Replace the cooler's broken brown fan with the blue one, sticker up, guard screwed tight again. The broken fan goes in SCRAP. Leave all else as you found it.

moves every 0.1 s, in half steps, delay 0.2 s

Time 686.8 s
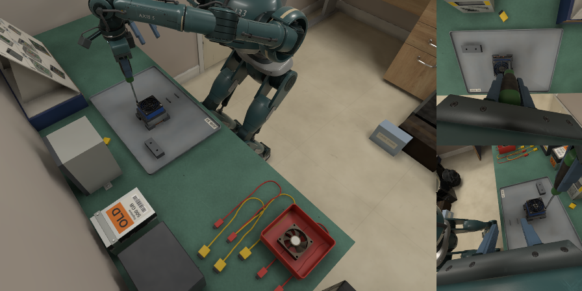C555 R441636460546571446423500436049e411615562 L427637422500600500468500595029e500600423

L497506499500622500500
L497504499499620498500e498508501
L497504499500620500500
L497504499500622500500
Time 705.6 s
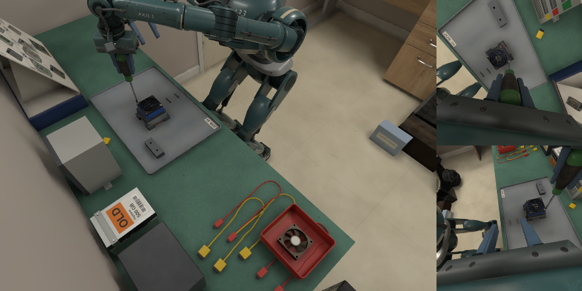C555 R440636460546571446423500436049e411615562 L426637423500600500400500496029e500599424

L499504498503428501500
L499510498500460500500
L500512500500494500500
L501508502500536500500
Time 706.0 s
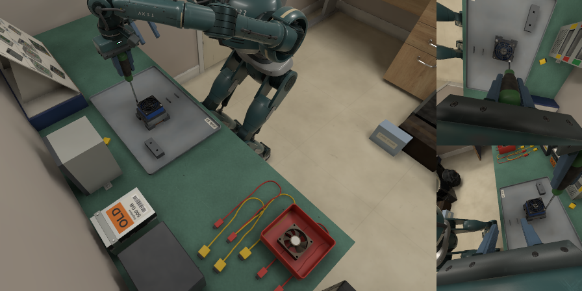C555 R440636460546571446423500436049e411615562 L426637423500600500427500431029e499598425

L500506500500568500500e501500497
L500506500500552500500
hold
hold
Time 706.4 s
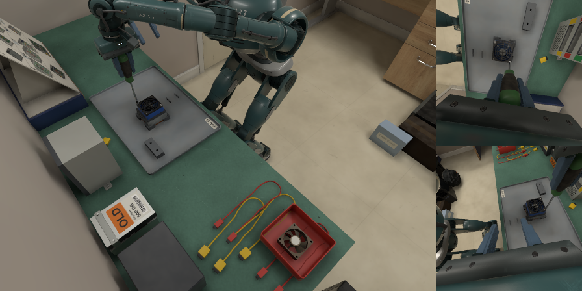C555 R441636460546571446423500436049e411615562 L426638423500600500415500447029e500598424

hold
L498506501499544498500
L500506500499588498500
L500506500500608500500
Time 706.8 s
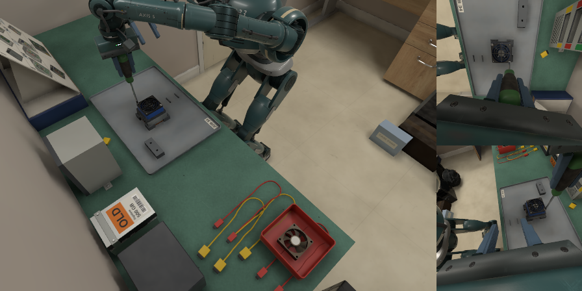C555 R441636460546571446423500436049e411615562 L426638423500600500411500454029e500598424

L502506499500614500500e503504492
L500506500500620500500
L500506500499622498500
L500506500499620498500
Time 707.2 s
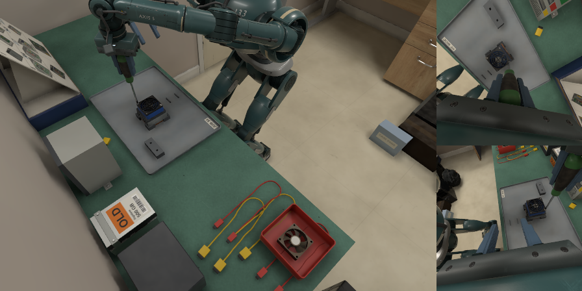C555 R441636460546571446423500436049e411615562 L427638423500600500403500525029e500600423

L499506498500622500500e503506492
L501506497500620500500
L499506498500620500500
L499506498500622500500
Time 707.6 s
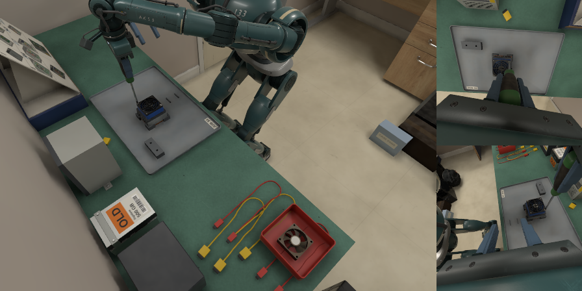C555 R441636460546571446423500436049e411615562 L427638422500600500460500592029e500601422

L497506499500622500500e496506497
L497504499500620500500
L497504499499620498500
L497504499500620500500e496506500
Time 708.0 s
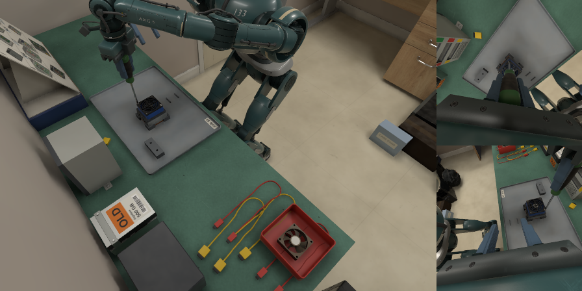C555 R441636460546571446423500436049e411615562 L427638422500600500546500589029e500603421

L497504499500620500500
L496504500500620500500
L496504502500622500500
L496504502500622500500e497502499
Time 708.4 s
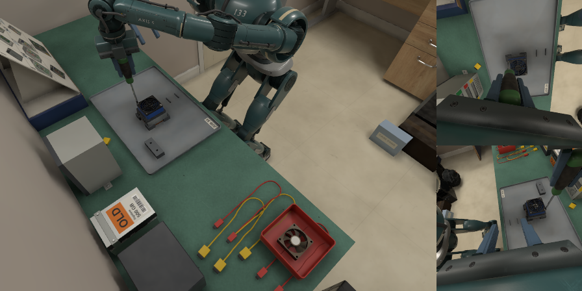C555 R440636460546571446423500436049e411615562 L426638421500600500598500520029e499604421

L498504501500614500500
L498496501500570500500
L498490501500518500500
L500488500500456500500
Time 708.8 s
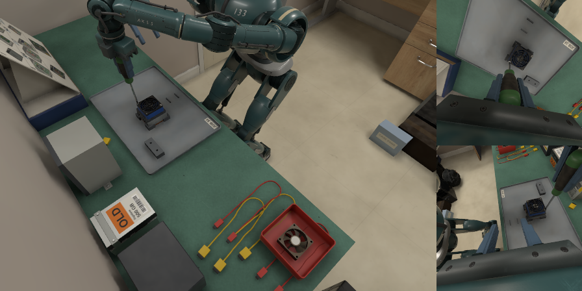C555 R441636460546571446423500436049e411615562 L426638422500600500584500445029e498605421

L503494501500408500500
L502498499503386501500e504492500
L502500499503382501500
L503498501500382500500
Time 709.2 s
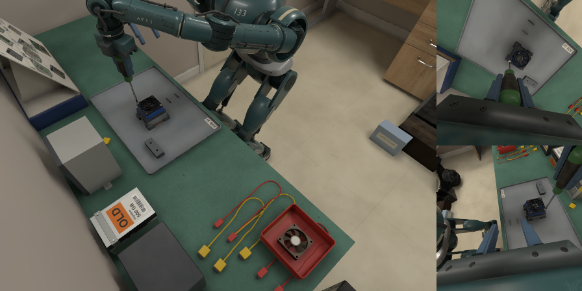C555 R440636460546571446423500436049e411615562 L426636422500600500591500459029e498605422

L503500501500382500500
L503500501502382499500e504492500
L503500501502382499500
L501500502501382502500
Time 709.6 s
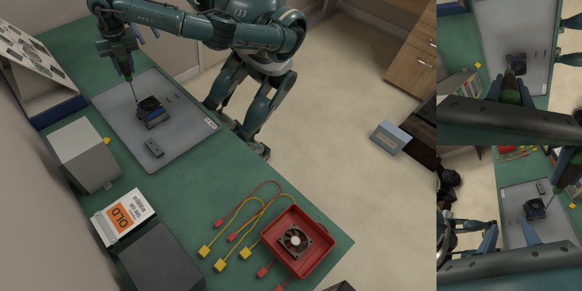C555 R440636460546571446423500436049e411615562 L426636422500600500594500535029e498604422

L499500503501382502500e504492500
L501500502503382501500
L501498502502382499500
L501500502502382499500e501492506
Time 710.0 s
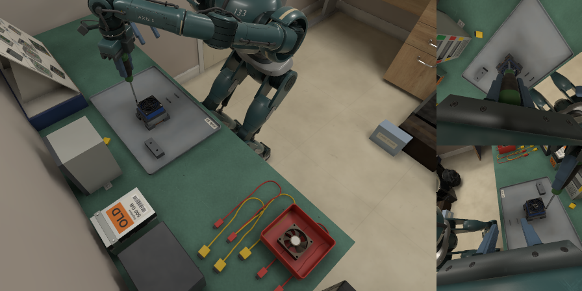C555 R440636460546571446423500436049e411615562 L426637422500600500521500598029e499602422

L499500503500382500500
L499500503501382502500
L498500501503382501500e502494504
L498500501503382501500
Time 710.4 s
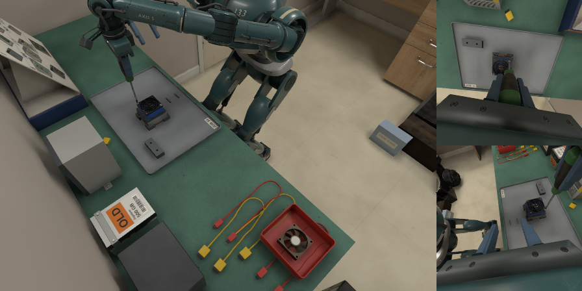C555 R440636460546571446423500436049e411615562 L427637422500600500437500577029e499600423

L498498501500382500500
L498500501500382500500e500492509
L497500499501386502500
L499500498501406502500
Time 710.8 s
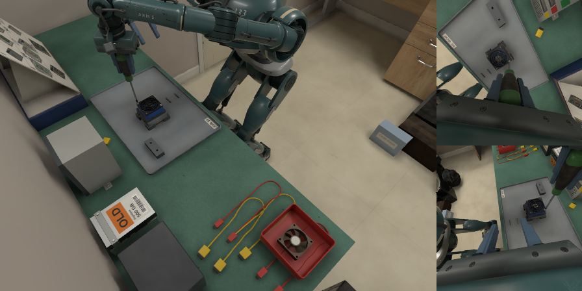C555 R440636460546571446423500436049e411615562 L426637423500600500400500499029e499600424

L499504498502430499500
L500508500502460499500
L501512502500494500500
L501508502500538500500e505498497
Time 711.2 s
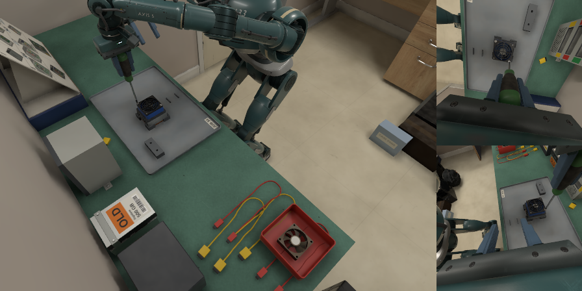C555 R440636460546571446423500436049e411615562 L426637422500600500425500434029e499599425

L501506502500568500500
L500506500500552500500
hold
L498506501
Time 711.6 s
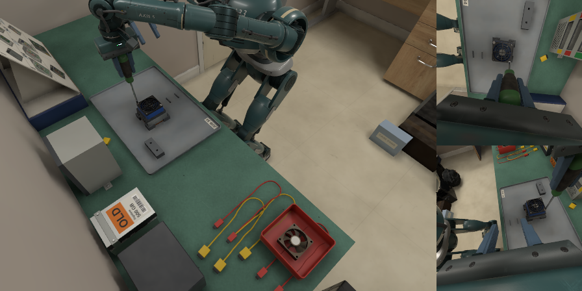C555 R441636460546571446423500436049e411615562 L426638423500600500413499450029e500598424

hold
L498506501499510498500
L498508501499552498500
L500510500500596500500
